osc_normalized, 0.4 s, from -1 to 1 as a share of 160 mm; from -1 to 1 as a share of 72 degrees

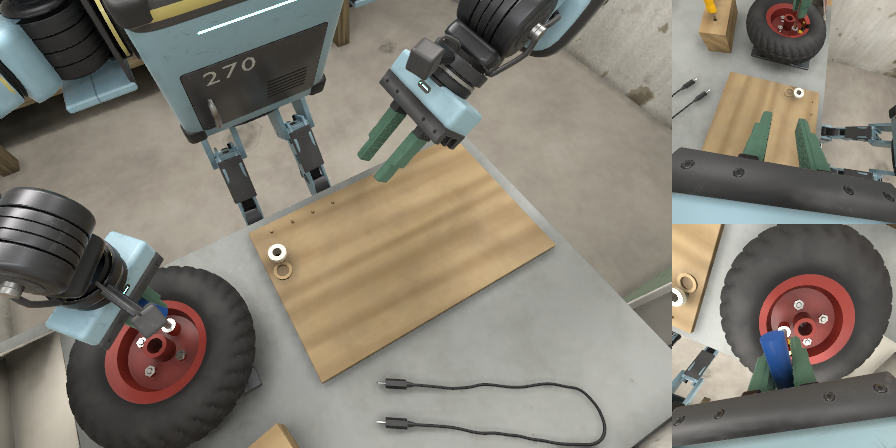R 428 -301 139, 0 0 -100, 67 -74 0, 17. L 426 38 234, 0 -67 -74, -100 0 0, 30. Base. Camera 675 -144 620, -44 21 -87, 48 87 -3

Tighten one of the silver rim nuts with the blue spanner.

[-0.001, -0.005, 0.000, 0.000, 0.002, -0.683, 1.00, 0.000, 0.000, 0.000, 0.000, 0.000, 0.000, 0.46, 0.000, 0.000, 0.000]
